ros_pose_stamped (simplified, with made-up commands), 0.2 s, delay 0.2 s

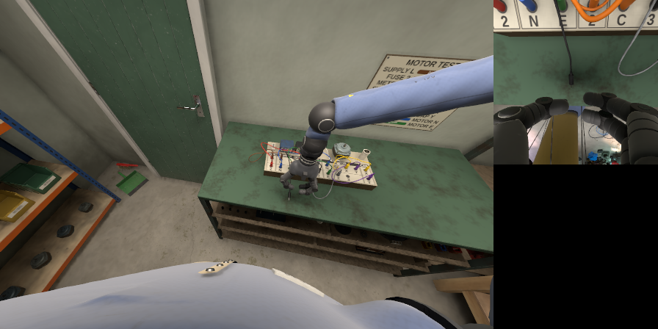R 536 -134 97, -13 1 -99, -5 -100 0, 21, tips 0 -22 159, 15 21 160, -15 21 160. Base. Camera 132 10 753, 60 12 -79, 19 -98 0
pose: {position: {x: 0.5361, y: -0.1342, z: 0.0973}, orientation: {x: -0.998, y: 0.024, z: 0.065, w: 0.001}}
gripper: {position: 0.0206}
thumb: {thumb_x: 0.0000, thumb_y: -0.0223, thumb_z: 0.1585}
index: {index_x: 0.0152, index_y: 0.0207, index_z: 0.1600}
middle: {middle_x: -0.0152, middle_y: 0.0207, middle_z: 0.1603}
base: {forward: 0.0000, left: 0.0000, turn_left: 0.000}

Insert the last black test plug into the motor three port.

pose: {position: {x: 0.5324, y: -0.1309, z: 0.0888}, orientation: {x: -0.998, y: -0.013, z: 0.066, w: 0.000}}
gripper: {position: 0.0204}
thumb: {thumb_x: 0.0000, thumb_y: -0.0222, thumb_z: 0.1585}
index: {index_x: 0.0152, index_y: 0.0206, index_z: 0.1600}
middle: {middle_x: -0.0152, middle_y: 0.0209, middle_z: 0.1602}
base: {forward: 0.0001, left: 0.0000, turn_left: 0.001}
